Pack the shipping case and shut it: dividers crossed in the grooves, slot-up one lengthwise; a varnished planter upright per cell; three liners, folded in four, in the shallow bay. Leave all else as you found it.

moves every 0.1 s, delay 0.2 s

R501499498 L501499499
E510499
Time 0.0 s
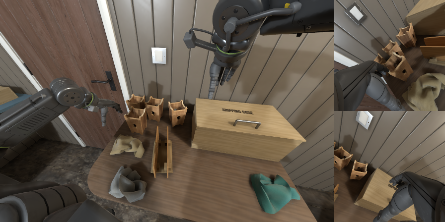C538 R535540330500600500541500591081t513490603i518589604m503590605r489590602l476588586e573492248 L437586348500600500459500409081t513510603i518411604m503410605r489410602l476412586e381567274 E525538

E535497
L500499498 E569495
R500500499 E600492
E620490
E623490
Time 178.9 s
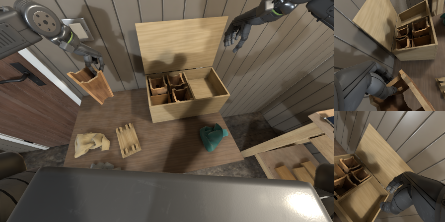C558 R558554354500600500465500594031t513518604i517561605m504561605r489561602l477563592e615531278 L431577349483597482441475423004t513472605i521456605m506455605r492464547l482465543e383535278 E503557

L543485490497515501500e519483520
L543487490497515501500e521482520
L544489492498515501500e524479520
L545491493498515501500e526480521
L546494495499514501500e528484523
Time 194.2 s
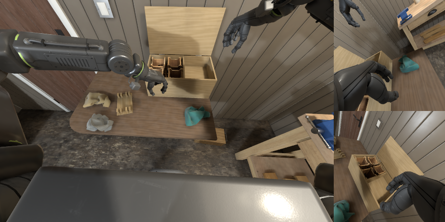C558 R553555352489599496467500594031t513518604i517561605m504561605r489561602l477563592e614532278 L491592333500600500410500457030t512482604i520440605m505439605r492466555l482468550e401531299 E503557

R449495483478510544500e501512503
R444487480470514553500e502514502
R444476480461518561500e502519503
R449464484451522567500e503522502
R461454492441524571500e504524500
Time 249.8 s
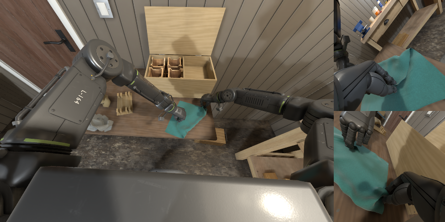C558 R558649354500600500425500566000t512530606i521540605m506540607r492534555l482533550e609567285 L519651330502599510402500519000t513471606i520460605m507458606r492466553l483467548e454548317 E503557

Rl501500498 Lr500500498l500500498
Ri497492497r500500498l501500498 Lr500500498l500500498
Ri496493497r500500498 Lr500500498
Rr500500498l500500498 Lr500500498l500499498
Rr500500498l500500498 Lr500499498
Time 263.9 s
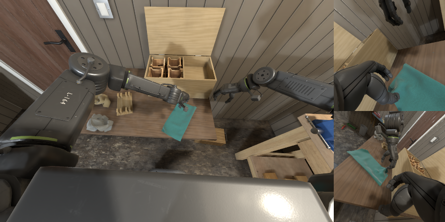C558 R573619344500600500408500539043t513512604i520566605m506567605r492534555l482533550e621554271 L528636353500600504441503419037t513486605i519436606m505436605r491466555l482467550e446557317 E503557

L515507514497490500500
L512509511
L510512510
L507516508
L505518507
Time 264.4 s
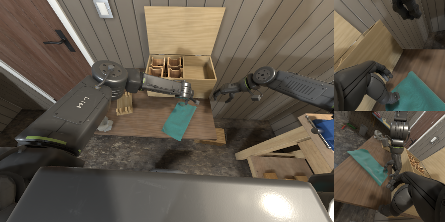C558 R573619344500600500408500539043t513512604i520566605m506567605r492534555l482533550e621554271 L534640359500600500450500413036t513485605i519437606m505436605r491466555l482467550e457563316 E503557

L503519505e508523493
L502518504e507526493
L501515502e504524493
L500512501e503520494
L499509500e502516495
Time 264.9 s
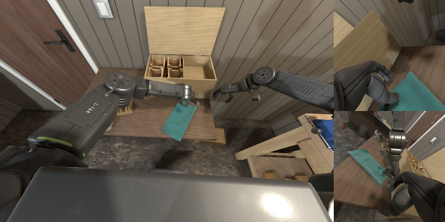C558 R573619344500600500408500539043t513512604i520566605m506567605r492534555l482533550e621554271 L536648361500600500450500413036t513485605i519437606m505436605r491466555l482467550e460571314 E503557

L499508499e502514495
L498507499e502512496
L498506499e502512496
L499504499
L499502499
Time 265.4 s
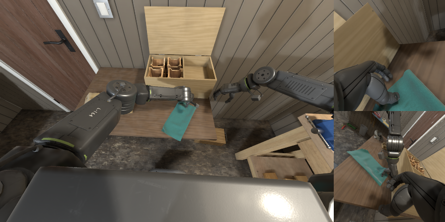C558 R573619344500600500408500539043t513512604i520566605m506567605r492534555l482533550e621554271 L536651361500600500450500413036t513485605i519437606m505436605r491466555l482467550e460577312 E503557

hold
hold
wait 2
L498501498t500497500i500502500m500503500
L498502497t500496500m500502500e499506498
L497502496t501491499i500505499m500504499r500500499l501499499
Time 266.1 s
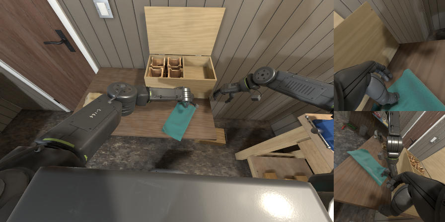C558 R573619344500600500408500539043t513512604i520566605m506567605r492534555l482533550e621554271 L536651361500600500450500413034t512485604i519438606m505438605r491466555l482467550e460578312 E503557

L497502496t500496500i500505500m500504500r500500501l501500500
L497502496t500496500i500505500m500505500
L497502497t500497500i500504500l500500501
L497502497t500497500i500504500m500504500
L497502497t501497500i500505500m500504500
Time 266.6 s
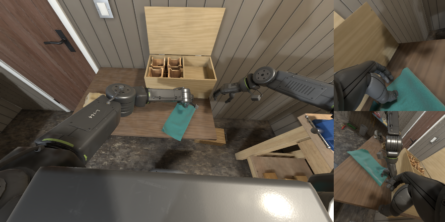C557 R573619344500600500408500539043t513512604i520566605m506567605r492534555l482533550e621554271 L535652360500600500450500413023t512479604i519444605m505443605r491466556l482467550e459579312 E503557

L497502496t500497500i500505500m500504500
L497502496t500497500i500505500m500505500
L497501496t500497501i500505500m500505500
L497501496i500505500m500505500
L497502496t500497501i500506500m500506500
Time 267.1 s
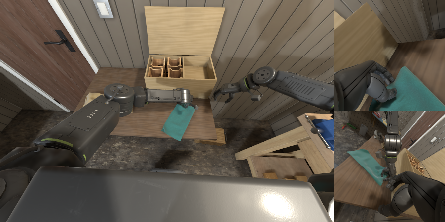C557 R573619344500600500408500539043t513512604i520566605m506567605r492534555l482533550e621554271 L534652359500600500450500413012t512474604i520451606m505449606r491466556l482467550e458579312 E503557

L497502496t500496500i500507499m500506499
L497502496t500495500i500507499m500506500
Lt500495500i500507498m500506499
Lt500495500i499507498m500506499
Lt500500499i499506498m500507499
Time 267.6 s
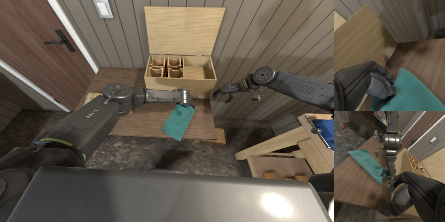C557 R573619344500600500408500539043t513512604i520566605m506567605r492534555l482533550e621554271 L534651358500600500450500413003t512471605i521456606m505455606r491466556l482467550e456579312 E503557

Lt500493498i498504499m499505498r500500499
Lt501487496i497506498m499507496r500500498l500500498
Lt501481494i497507497m499508495l501500498
Li497508497r500500497
Ll501500498
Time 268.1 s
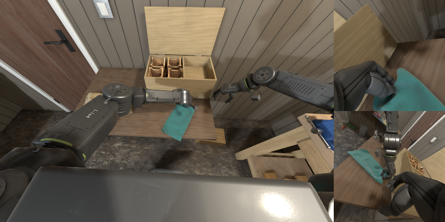C557 R573619344500600500408500539043t513512604i520566605m506567605r492534555l482533550e621554271 L534651358500600500450500413000t513470605i520458605m506458605r491466554l482467549e456579312 E503557

Lr500500498
Li498509496r500500498l500500498
Lr500500498l500500498
Lr500500498
Lr500500498l500499498
Lr500500498
L498500499r500499498l500499498
L498498499r500499498
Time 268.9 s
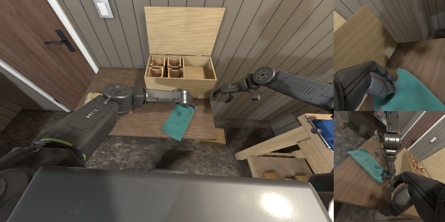C557 R573619344500600500408500539043t513512604i520566605m506567605r492534555l482533550e621554271 L534651358500600500450500413000t513469605i521458605m506458605r492466549l482466544e456579312 E503557

L497494498l500499499
L497490497r500499499
L496485495
L496482493r500499499
L495481492
L495481491
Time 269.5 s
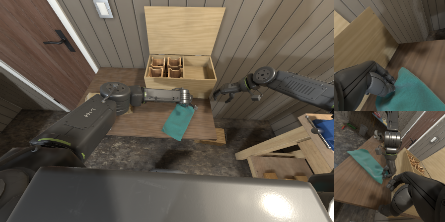C558 R573619344500600500408500539043t513512604i520566605m506567605r492534555l482533550e621554271 L533648356500600500450500413000t512466604i521459605m505461604r492465547l482465543e453577313 E503557

L494481490
L494483489
L494485490
L495488492
L496491493e495493502
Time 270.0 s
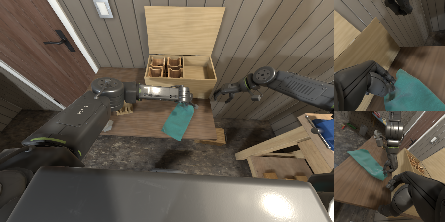C558 R573619344500600500408500539043t513512604i520566605m506567605r492534555l482533550e621554271 L531641353500600500450500413000t512466604i521459605m505461604r492464547l482465543e449573314 E503557

L497493495e498493502
hold
hold
hold
hold
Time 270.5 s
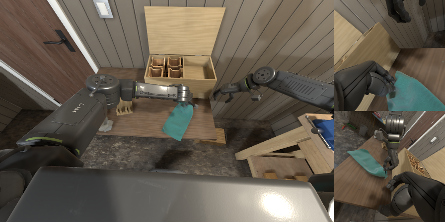C558 R573619344500600500408500539043t513512604i520566605m506567605r492534555l482533550e621554271 L530638351500600500450500413000t512466604i521459605m505461604r492464547l482465543e447571315 E503557

hold
hold
L498499499
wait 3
L499501500
L500503502
L502505504
